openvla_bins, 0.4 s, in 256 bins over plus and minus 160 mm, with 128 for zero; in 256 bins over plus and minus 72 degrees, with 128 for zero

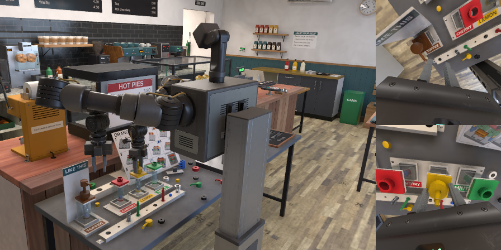R -256 225 1618, -3 96 29, 32 -27 91, 49. L -377 188 1343, -4 96 29, 98 -1 18, 28. Base. Camera 856, 3 -96 -29

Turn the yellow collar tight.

128 128 128 131 48 103 114 128 128 128 128 128 128 66 128 128 128
